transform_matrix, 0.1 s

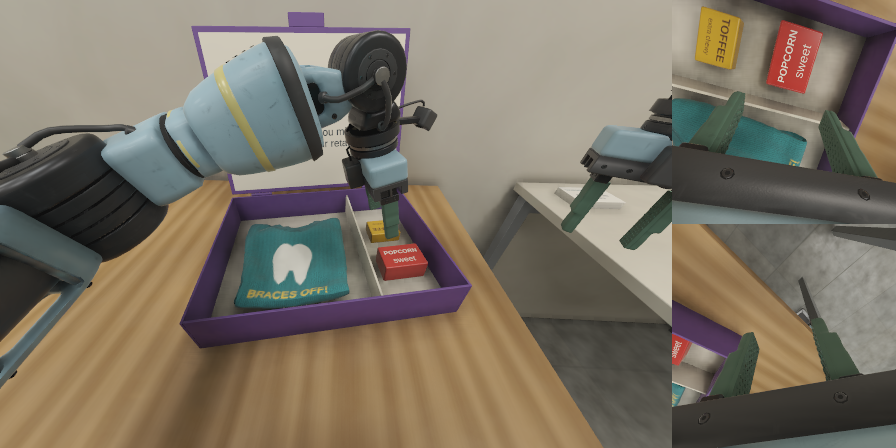R 495 -337 176, -7 5 -100, -51 -86 -1, 51. L 559 -58 143, 7 -22 -97, -97 -24 -1, 71. Base. Head 3 38. Camera 246 4 367, 79 4 -62, 5 -100 0
right matrix: 0.858 -0.509 -0.067 0.495 -0.507 -0.860 0.045 -0.337 -0.080 -0.005 -0.997 0.176; gripper: 0.051
left matrix: 0.235 -0.970 0.065 0.559 -0.944 -0.243 -0.224 -0.058 0.233 -0.009 -0.972 0.143; gripper: 0.071
base: 0.000 0.000 0.000
head: 0.052 0.664

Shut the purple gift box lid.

right matrix: 0.858 -0.509 -0.067 0.495 -0.508 -0.860 0.044 -0.337 -0.080 -0.004 -0.997 0.176
left matrix: 0.274 -0.955 0.110 0.559 -0.901 -0.295 -0.318 -0.026 0.337 -0.012 -0.942 0.159; gripper: 0.068
